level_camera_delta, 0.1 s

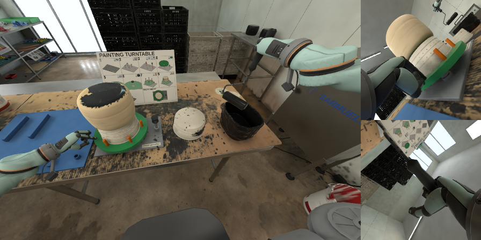R 280 114 456, 35 6 93, -92 -15 36, 8, tips 13 12 105, 18 33 54, 4 33 54. L -363 445 291, 45 71 55, -44 71 -55, 0, tips 18 -37 68, 14 -42 105, 5 -36 62. Base. Head -11 40. Camera 1363, 2 74 68, 100 -2 0

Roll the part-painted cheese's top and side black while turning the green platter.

R399470501506473498502t500500500i500502497m500504498 L500505502499500500500t501500501i501507497m500500500 B500500500
